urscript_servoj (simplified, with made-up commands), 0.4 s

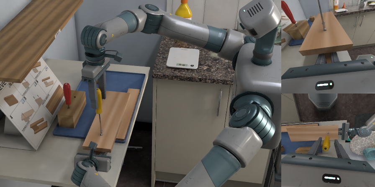R joints 106 0 -86 72 -76 99 -97, 610 101 274, 0 -1 -100, 16 99 -1, 56. L joints 49 46 -60 93 -57 52 -71, 609 104 30, 4 -91 -41, -100 -4 0, 18. Torso joints 741. Base. Camera 201 1258 1136, 17 -81 -56, -98 -21 0
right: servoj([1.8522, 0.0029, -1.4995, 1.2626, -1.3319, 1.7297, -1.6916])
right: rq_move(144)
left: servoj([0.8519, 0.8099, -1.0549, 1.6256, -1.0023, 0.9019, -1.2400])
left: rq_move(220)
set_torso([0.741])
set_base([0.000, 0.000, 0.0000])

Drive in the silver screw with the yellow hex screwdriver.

right: servoj([1.8194, 0.0023, -1.4464, 1.2659, -1.3760, 1.7656, -2.4095])
left: servoj([0.8580, 0.8104, -1.0622, 1.6270, -1.0131, 0.9008, -1.2294])
left: rq_move(255)
set_base([0.000, 0.000, 0.0002])
